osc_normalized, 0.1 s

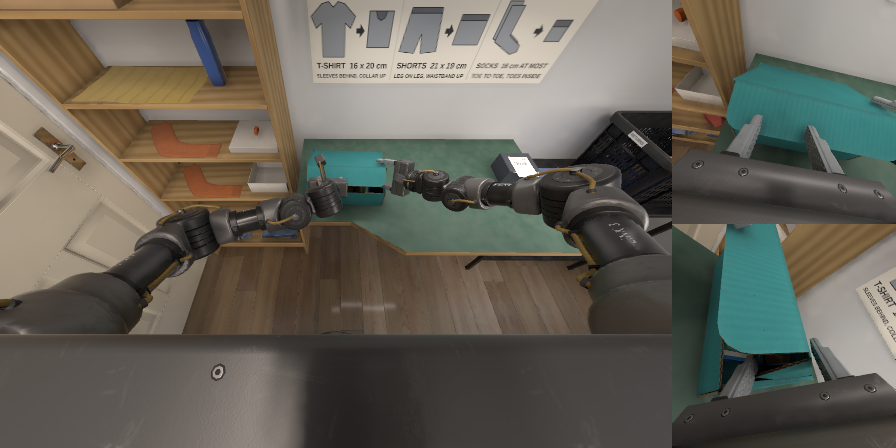R 711 -156 131, 64 68 -36, 51 -3 86, 71. L 638 20 167, 83 -3 -56, -4 -100 0, 59. Base. Head 0 57. Camera 120 0 711, 54 0 -84, 0 -100 0

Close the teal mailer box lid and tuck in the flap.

[0.009, -0.002, 0.000, 0.000, -0.001, 0.009, -0.28, -0.001, -0.032, 0.023, 0.000, 0.000, 0.000, -0.08, 0.000, 0.000, 0.000, 0.000, 0.000]
